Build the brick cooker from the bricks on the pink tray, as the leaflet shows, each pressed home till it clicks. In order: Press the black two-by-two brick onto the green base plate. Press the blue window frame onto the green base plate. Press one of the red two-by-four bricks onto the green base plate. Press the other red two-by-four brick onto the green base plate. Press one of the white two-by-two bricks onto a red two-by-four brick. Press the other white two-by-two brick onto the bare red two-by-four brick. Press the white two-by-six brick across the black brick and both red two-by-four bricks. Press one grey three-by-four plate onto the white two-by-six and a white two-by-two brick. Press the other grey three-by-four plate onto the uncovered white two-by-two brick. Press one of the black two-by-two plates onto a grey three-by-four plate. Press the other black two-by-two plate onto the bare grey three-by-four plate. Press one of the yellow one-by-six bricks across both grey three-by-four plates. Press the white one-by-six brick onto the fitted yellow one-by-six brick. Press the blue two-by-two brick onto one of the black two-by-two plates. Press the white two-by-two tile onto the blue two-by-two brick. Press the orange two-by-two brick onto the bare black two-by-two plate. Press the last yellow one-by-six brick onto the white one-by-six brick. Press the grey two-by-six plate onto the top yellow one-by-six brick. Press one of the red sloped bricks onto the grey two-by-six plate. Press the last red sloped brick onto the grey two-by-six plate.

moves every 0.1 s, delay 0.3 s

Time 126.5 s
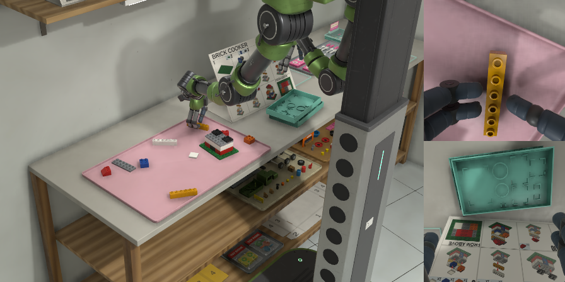C532 R582763823500600500439500420126t500425646i512574647m488574647e612743742 L484813776500600500542500591023t500521629i512480630m488480630e519727691

Lt500495500i500505500m500505500
hold
hold
Lt500495500i500505500m500505500
Lt500495500i500505500m500505500
Lt500499500i500500501m500501500
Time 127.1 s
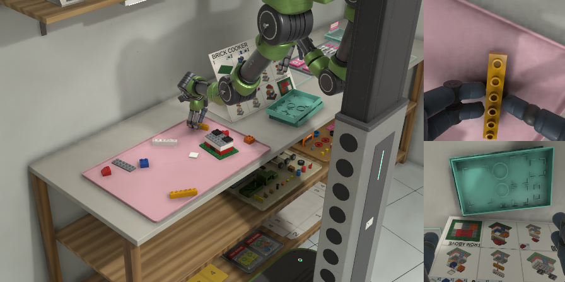C532 R582763823500600500439500420126t500425646i512574647m488574647e612743742 L484814776500600500543500591016t500517629i512484630m488484630e519727691

Lt500496497i500503498m500503498
Lt500490492i500507495m500507495
Lt500487490i500510494m500510494
Lt500488492
Li500510495m500511495
Lt500489494
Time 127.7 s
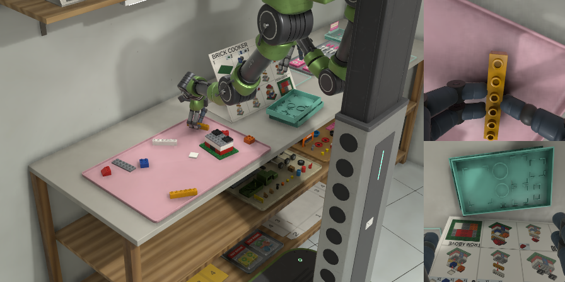C532 R582763823500600500439500420126t500425646i512574647m488574647e612743742 L484814776500600500543500591011t500514628i512486630m488486630e519727691

hold
hold
L500490498
L501479496500502501500
L506465483500507502500
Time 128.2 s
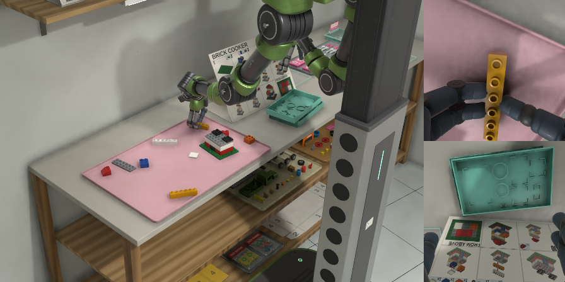C532 R582763823500600500439500420126t500425646i512574647m488574647e612743742 L484814776500600500543500591010t500513627i512486630m488486630e519727691

L512455466499512503500
L520456446497518503500
L525462431496521504500
L528473422495523504500
L529483419494523503500
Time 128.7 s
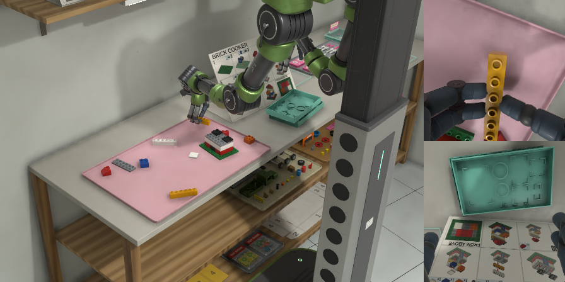C532 R582763823500600500439500420126t500425646i512574647m488574647e612743742 L486804771498600500549501587010t500513627i512486630m488486630e523732685

L527492424494521503500
L524500434495518502500t500490495i500511494m500511494
L518507451496513501500
L512510467497508500500
L506509482498504500500
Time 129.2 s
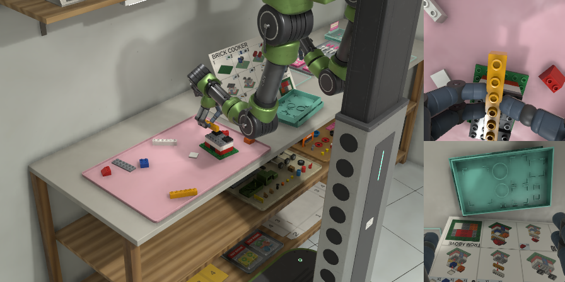C532 R582763823500600500439500420126t500425646i512574647m488574647e612743742 L496795742492600495572509569010t500513627i512486630m488486630e535742663

hold
hold
hold
hold
L501503498500500499500
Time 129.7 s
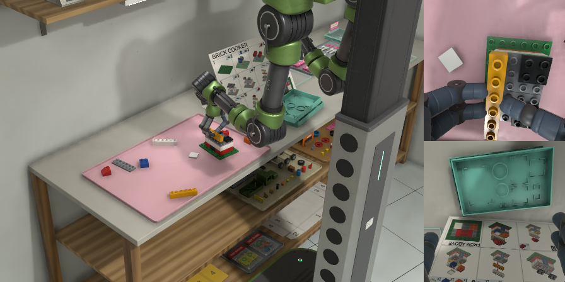C532 R582763823500600500439500420126t500425646i512574647m488574647e612743742 L500798732491599493578511562010t500513628i512486630m488487630e541744654

L502506498500500497500
L502508498
L501507499
L500505500
L499502500501500500500
L499501499
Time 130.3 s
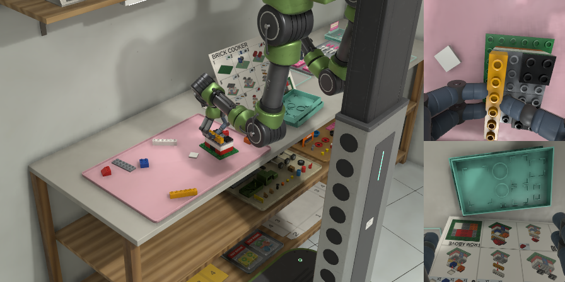C532 R582763823500600500439500420126t500425646i512574647m488574647e612743742 L500800731493600493578510561010t500513628i512486630m488487630e541744654

L500501498
L501501497
L502501497
L503500498
L503500500
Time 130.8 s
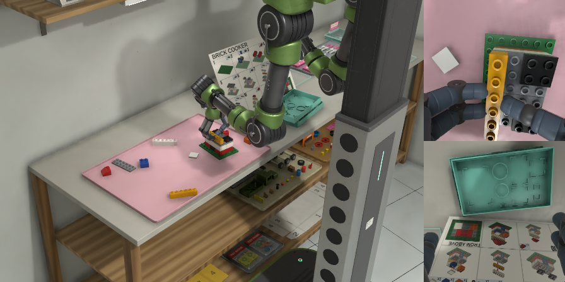C532 R582763823500600500439500420126t500425646i512574647m488574647e612743742 L500801732493600494578509562010t500513628i512486630m488487630e541744654

L501501500
L500502499
L499505499
L500508498
L500512498
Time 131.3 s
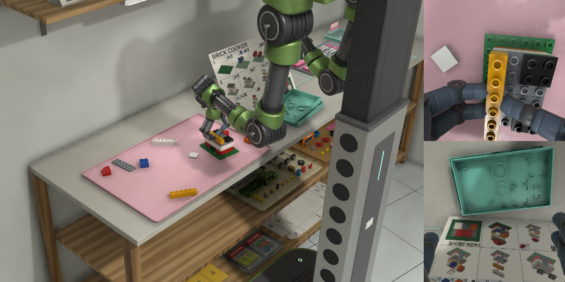C532 R582763823500600500439500420126t500425646i512574647m488574647e612743742 L501801731493600494578509562010t500513628i512486629m488487630e541744654

L500515498
L500516497
L500516497t500489494i500510496m500510496
hold
hold
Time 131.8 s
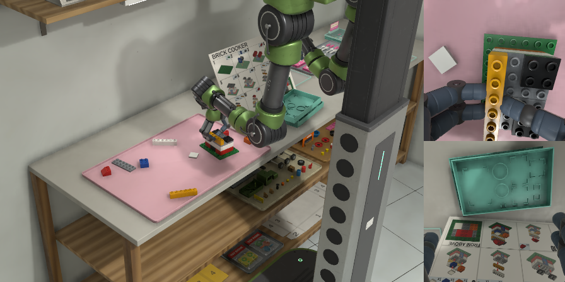C532 R582763823500600500439500420126t500425646i512574647m488574647e612743742 L501802731493600494578509562009t500513627i512486629m488487629e541744654

hold
L500505498t500492497i500508498m500508498
L499498498t500497500i500503500m500503500
L499497498t500501500i500500501m500500501
Lt500502500i500498500m500498500
L500497499t500502499i500497499m500497499
